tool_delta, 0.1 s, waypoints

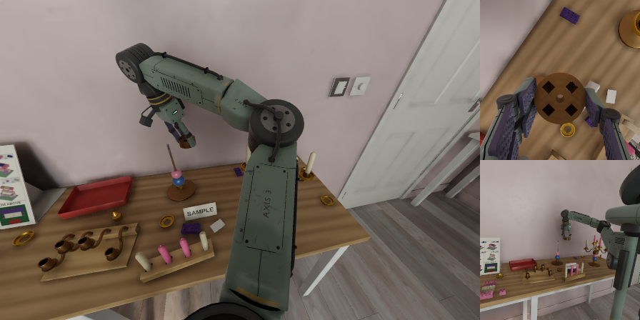R -191 277 500, 21 95 22, 75 -1 -67, 57. Base. Camera 562, 0 59 80, 100 0 0

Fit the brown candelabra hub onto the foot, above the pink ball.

R499474496502501497490 B500500500
